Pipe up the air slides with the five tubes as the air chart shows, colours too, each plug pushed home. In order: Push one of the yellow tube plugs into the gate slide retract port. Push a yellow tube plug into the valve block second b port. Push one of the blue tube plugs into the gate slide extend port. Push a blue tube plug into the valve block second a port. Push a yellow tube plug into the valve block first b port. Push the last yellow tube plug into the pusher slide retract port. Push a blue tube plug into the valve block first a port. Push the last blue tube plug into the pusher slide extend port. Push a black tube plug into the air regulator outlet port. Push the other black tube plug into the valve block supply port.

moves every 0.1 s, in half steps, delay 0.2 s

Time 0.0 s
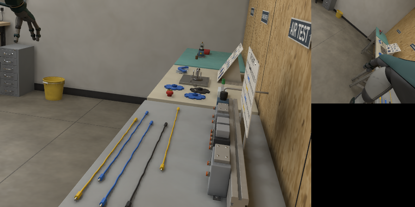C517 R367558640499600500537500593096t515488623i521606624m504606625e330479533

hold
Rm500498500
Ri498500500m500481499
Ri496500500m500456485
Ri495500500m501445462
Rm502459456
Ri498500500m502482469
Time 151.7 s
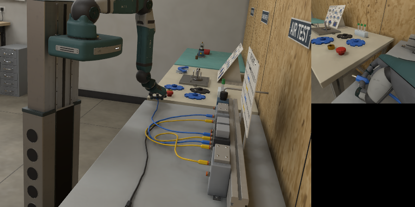C517 R512640747487581557598502520000t518536606i518558608m505541564e484512700

R512426418499516504500
R513432414499518504500
R518438413497518503500
R521440408496520505500
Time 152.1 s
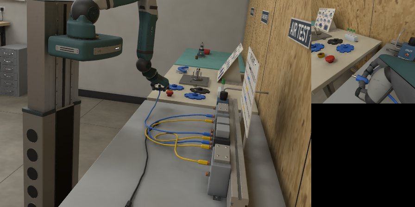C517 R514624732491582557599504511000t518536606i518558608m505541564e486494692

R525446405498522506500
R527450404498524506500
R530456402498526506500
R531460399499528504500
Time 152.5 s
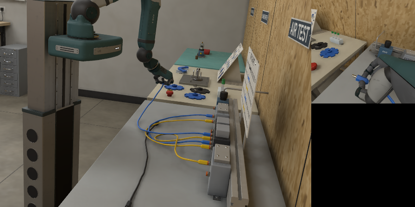C517 R518611713497582557600507495000t518536606i518558608m505541564e488480679

R530464396499528504500
R530470394498528506500
R529474392498530506500
R526478388499530504500
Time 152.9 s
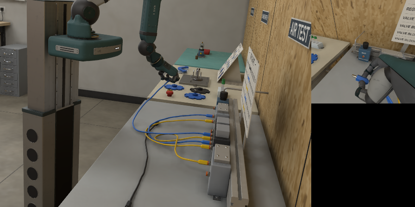C517 R524602692505583556596511476000t518536606i518558608m505541564e488470664

R524482388499532504500
R522486387499532504500
R521488385499532504500
R517490383498532506500
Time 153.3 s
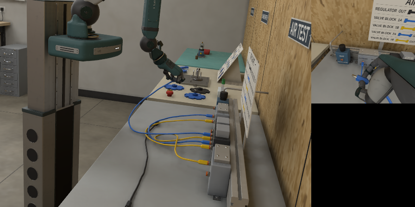C517 R530597669514583554588514455000t518536606i518558608m505541564e488464650

R513492382501532504500
R507494382501532504500
R503498381501532504500
R503500381501532504500
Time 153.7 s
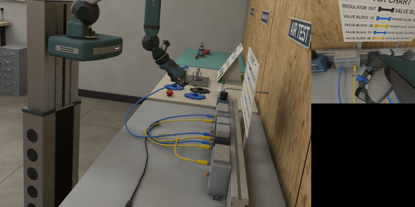C517 R533595646524584550575517436000t518536606i518558608m505541564e486461636

R501502380501532504500
R497504381501532504500
R493508380501532504500
R490510381501530504500
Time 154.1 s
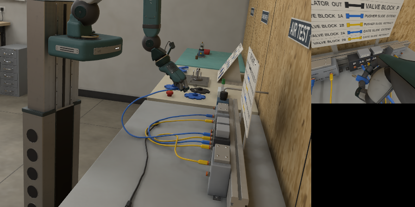C517 R534595622532584544557520420000t518536606i518558608m505541564e484460623

R488512381501530504500
R486516382503530505500
R485520384503528503500
R487524384501526503500
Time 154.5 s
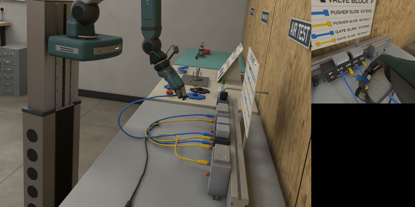C517 R533597598539584538537523410000t518536606i518558608m505541564e482461611

R490528383501526503500
R491532386503524503500
R494536389503522503500
R498540390503520503500
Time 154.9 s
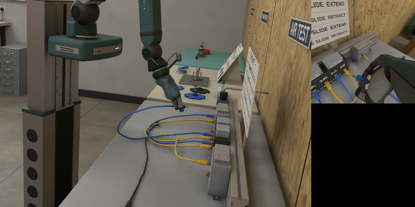C517 R531602574544584531518526405000t518536606i518558608m505541564e481466599

R500542391503518503500
R504544392503516503500
R505548394503516503500
R508552397501514503500
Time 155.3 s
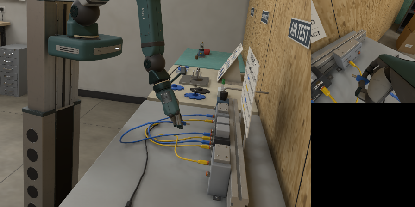C517 R531610552546585527502530404000t518536606i518558608m505541564e481476587

R511556401502512501500
R515564408502510501500
R517568415502508501500
R520560437
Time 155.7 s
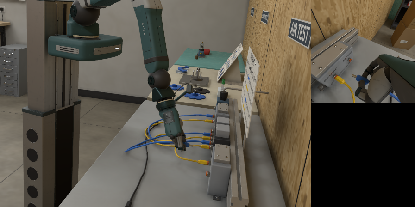C517 R534621530547585525492532406000t518536606i518558608m505541564e481491576

R519548460500502500500
R510528482
R502510494
hold
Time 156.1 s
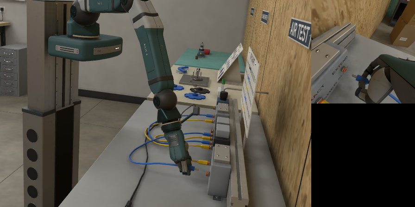C517 R539634517547585525488534407000t518536606i518558608m505541564e483508571

hold
R502500501496502494500
R506502500491506489500
R510502501490506484500
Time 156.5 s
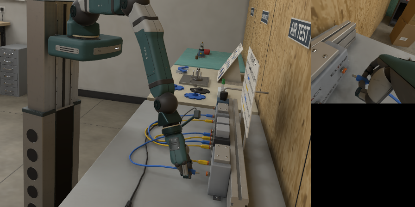C517 R539635516547585524488533406000t518536606i518558608m505541564e483510570

R513502500490506484500
R513502500493504489500
R513502500
R511500497
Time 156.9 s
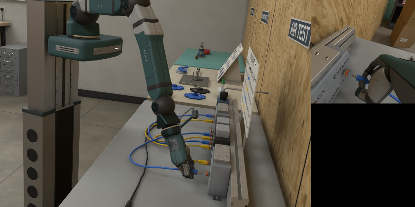C517 R541635516556581517487528405000t518536606i518558608m505541564e483511571

R511500497500498500500
R511498497
R511498497
hold
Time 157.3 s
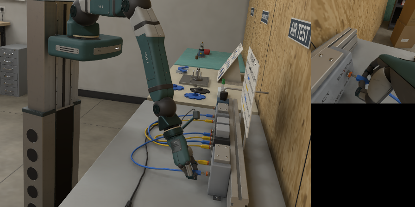C517 R544636516558580516488527405000t518536606i518558608m505541564e484512571

hold
hold
R508500501500498500500
R515498501
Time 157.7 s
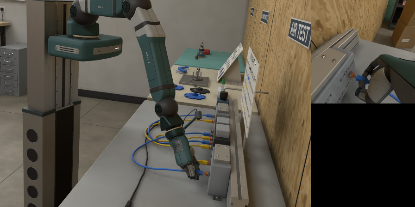C517 R545635515558580516488528405000t518536606i518558608m505541564e485513571

R519496500
R521496500498496499500
R525496500
R528496497
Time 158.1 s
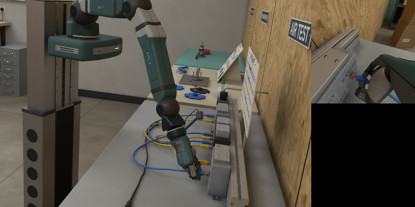C517 R547635515557580517488528405000t518536605i518559608m505541564e485514572

R523498499
hold
hold
R519496500
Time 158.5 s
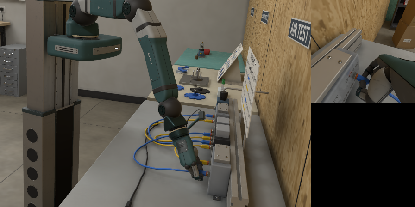C517 R548635515558580517489528405000t517537605i518559608m505541564e486515572

R517496499
R506498500
R496498499497500501500
R494500500
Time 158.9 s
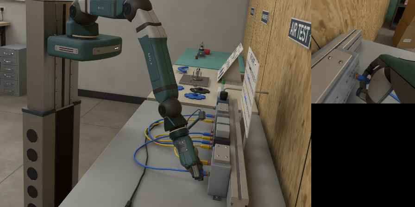C517 R549635515558580517489528405000t516537604i518560608m505541564e486514572

R494500500
R493500502
R494498500
hold
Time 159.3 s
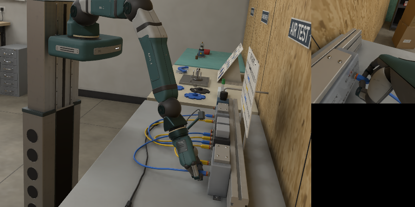C517 R548635515558580516489527404000t518537605i518559608m505541564e486514572

hold
R496500501t502516490i504483488
R498500499t500506497i501493497
Rt500499500i500501500
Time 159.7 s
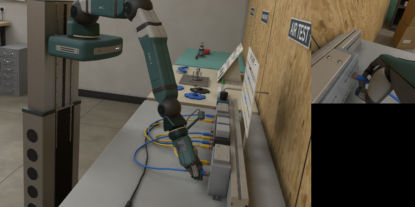C517 R548635515557580516490527404000t518537605i518559608m505541564e485514572

R500498500t500497501i500503500
R501500503t500495501i499505499
Rt499491501i499509499m500501505
Rt499492501i499507499m501502507
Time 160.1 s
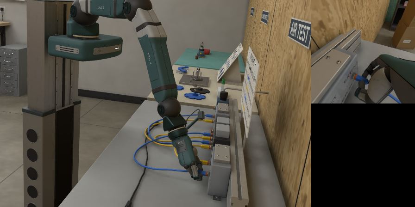C517 R548635515557580516489527404002t518534606i518561609m505541564e485514572

Rt499496500i499503500m501502507
R498498499m500502505
R491486501i500499500m500501503
R483472507500502500500m500501503
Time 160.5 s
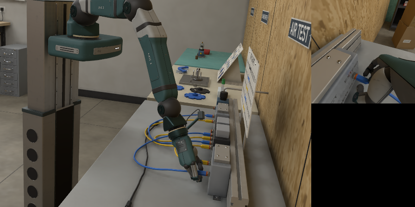C517 R548635515557580516489527404014t517526607i517568608m506542571e485514572

R473458519
R467448536498498499500m500500501
R464446560497494501500
R465448581497492501500
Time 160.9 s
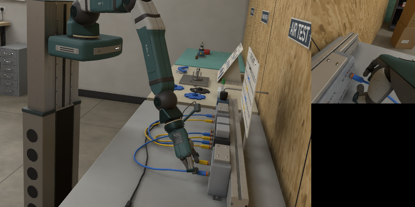C517 R543628518558580515489527404014t517527607i517567608m506544574e484507572

R469456595496488501500
R471464602496486501500
R472472606496484501500
R476478608496484499500
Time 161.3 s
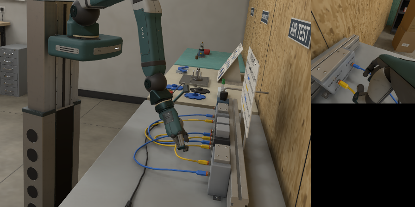C517 R535618535556581517496523403014t517527607i517567608m506543574e482490578

R477484610496482499500
R477488610496480501500
R479492611494480498500
R481494611494478498500
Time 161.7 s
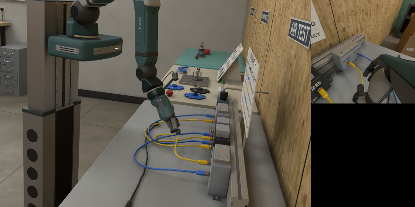C517 R529613558554582520507519402014t517527607i517567608m506543574e483481586

R484498615496476499500
R490500615496474499500
R495504614494470498500
R498508615494468498500
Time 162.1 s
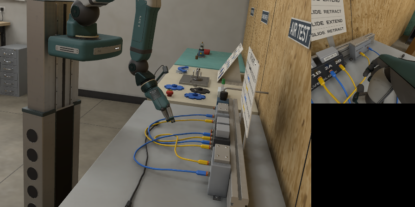C517 R524612581551582525524515404014t517527607i517567608m506543574e488478594

R498512615494468498500
R496516615497468497500
R493520613497466497500
R490524610495466496500
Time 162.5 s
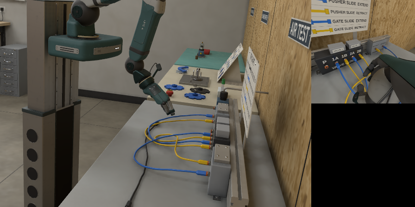C517 R523614605545583533546510412014t517527607i517567608m506543574e497482605

R481528610497466497500
R478532606497466497500
R472536605497464497500
R465540600497466497500
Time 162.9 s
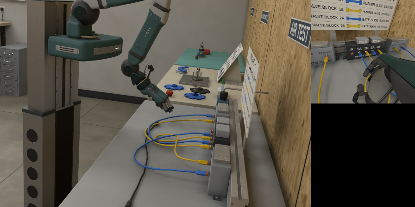C517 R519619628538583540567506426014t517527607i517567608m506543574e506491619

R451546587499468497500
R441552571499472497500
R450552551499480497500
R467546531501486498500
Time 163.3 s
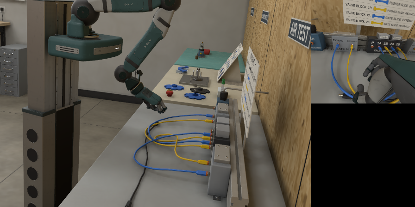C517 R510628648528584546583503444014t517527607i517567608m506543574e513506637

R482528515
hold
R499500502
hold
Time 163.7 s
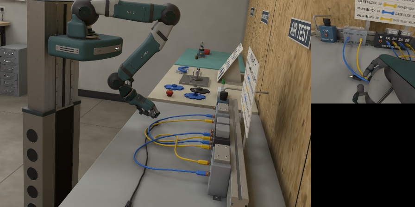C517 R504636654525584548587501451014t517527607i517567608m506543574e514521646

R504500501
R517498507498496499500
R532498517497492501500
R544502525497490503500
R548512526495490503500
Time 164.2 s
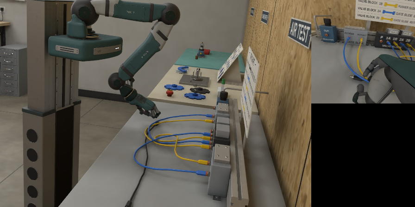C517 R505636654525584548588501452014t517527607i517567608m506543574e514520647

R540530519497492501500
R525544512
R511542506500498500500
R500530500
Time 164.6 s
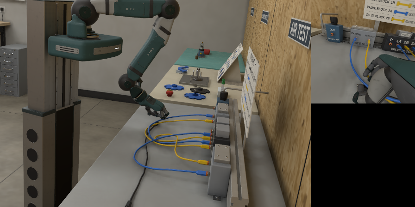C517 R514640659521586548591501458014t517527607i517567608m506543574e513516650

R489516490500502500500
R474510483
R468508490
R463508498
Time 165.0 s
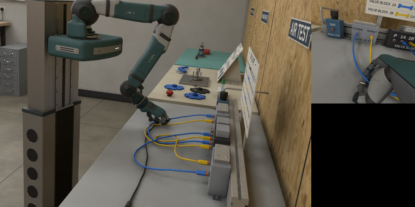C517 R515646660521586547591501458013t517527607i517567608m506543573e513522650

R457508503499498502500
R453508504499496502500i500497500m500499501
R454508504502496501500
R458508507i501496499m500499501
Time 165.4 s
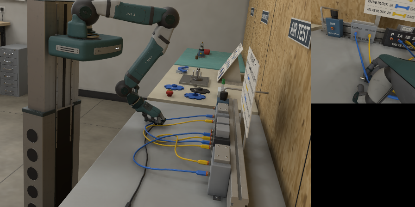C517 R509646658520586547591501459015t517527607i517570608m506545574e513525650

R458508507504498501500i501495498
R458510505501496503500
R469510505501498503500i501494497m501498500
R480506504i501492497m501498499
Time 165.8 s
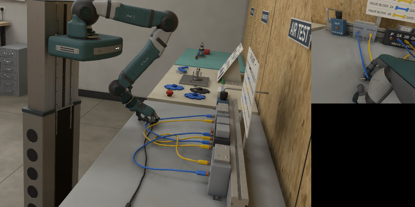C517 R502646659519586547593500462016t517527607i517570609m506544575e513529653

R492494504
R504482501503504503500i501491496
R529476501504506501500i501492496m501499499
R552474500503506499500
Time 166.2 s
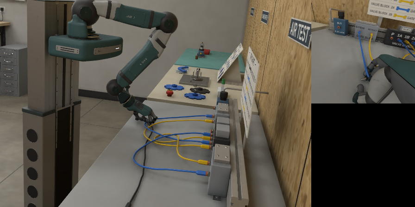C517 R500645660518586547593501464015t517527607i517570609m506543575e512529654

R559470500501504498500
R551464500500504500500i500499499
R519458500m499500500
R487458496500500500500i499501501m499501500
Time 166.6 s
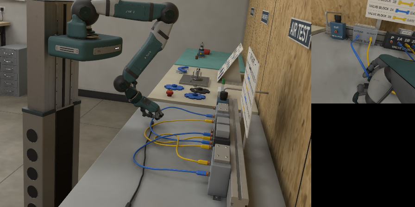C517 R509640660519586548592501461010t517527607i518563606m507542574e513518652

R462472488498500499500i499502501
R448492479497500501500i499503501
R441510475495502503500i499503501m500501501
R441520475
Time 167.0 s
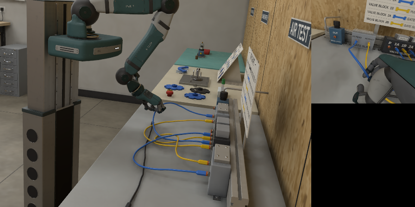C517 R508632659520586547592501460011t517527606i518563607m506543573e512510651

R450522480497502501500i499501500
R459518485497502501500i500497498m500500501
R474510489
Ri501493497
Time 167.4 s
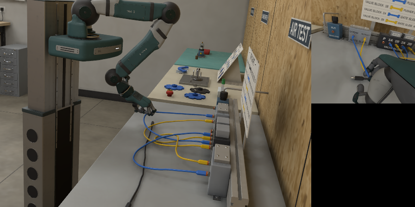C517 R497635654519588544591501459016t517527606i517571609m506544574e514520648

hold
Ri501492497
R495500496i501491497m500499500
R513504500500500500500
R532510504497498501500i501491497m500499499
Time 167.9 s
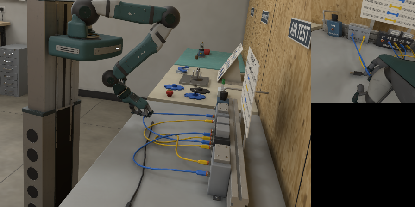C517 R495636653518588544591501459016t517527607i517571609m506544575e514523647

R544518506i501493497
R546526507498498499500
R540534507498498499500
R530540505497498501500i500499499m500501501
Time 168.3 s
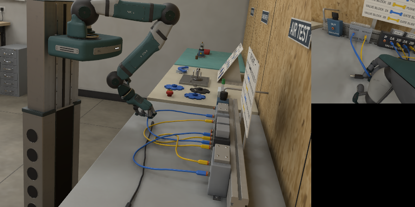C517 R500639654517589543591502460011t517527607i518564607m506543573e514520648

R518534502i500500499m500501502
R506524500i499502501
R500522500i498504503
Ri498506506m500502503
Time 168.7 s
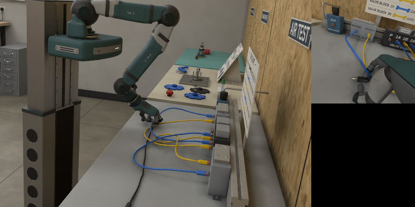C517 R507645655517589542592501461010t517527607i519561603m506543572e514523648

R495516503501500503500i498507507m500502504
Ri497508507
Ri497509508m500502504
Rt500505500i498503508m500501503
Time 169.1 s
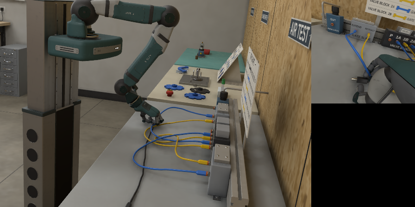C517 R508646655517589541592500461010t517527606i519561602m506543572e514523647

Rt501505500i499501507m500501502
Rt501505500i499505506m500500501
Rt500504500
Rt500503500
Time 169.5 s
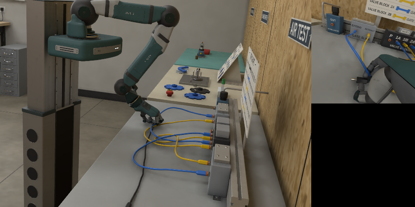C517 R508646654518589541592500461006t517531607i519560602m506543573e514523647

Rt500503500
Rt500503500
Rt500503500
hold
